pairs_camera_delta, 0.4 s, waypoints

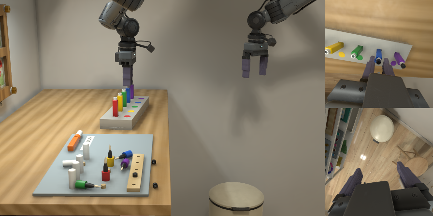R 366 -138 1753, -1 97 25, 77 -15 62, 94. L -132 -99 1692, -1 97 24, 13 -24 96, 24. Base. Camera 437, 0 -97 -25

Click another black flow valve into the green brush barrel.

R: position x=+0 y=+0 z=+0 | L: position x=+3 y=-17 z=-34 rotation rx=+0.1 ry=+4.0 rz=+1.0 | base forward=+0 left=+0 turn_left=+0.0
